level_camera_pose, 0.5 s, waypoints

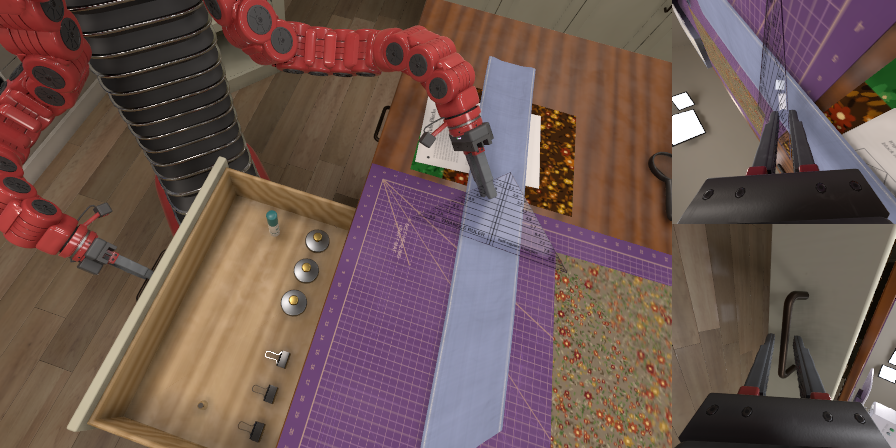R -335 799 234, 73 64 -23, 61 -77 -20, 27. L 360 645 387, 46 58 -67, -14 79 59, 14. Camera 848, 6 90 42, 100 -7 0
R416700308573564477561423480027 L590661347546558433486579559014

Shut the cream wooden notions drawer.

R416700308573564477561423480000 L590662347544561434484577561026
